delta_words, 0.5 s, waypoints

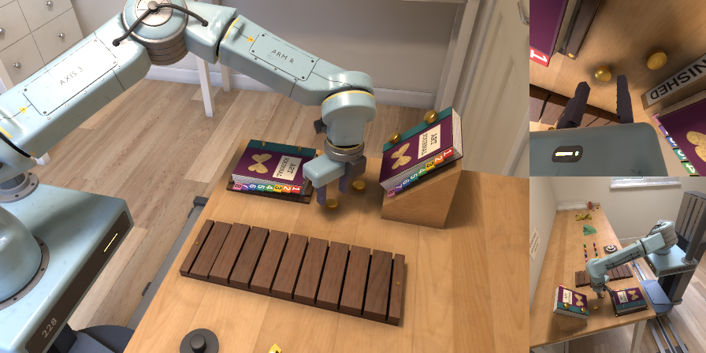R 113 571 603, 1 100 1, 84 -1 55, 42. Base. Camera 611, -4 66 75, 100 6 0

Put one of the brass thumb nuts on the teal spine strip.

R left 7 down 23 near 5 tipaway 0 B500500500
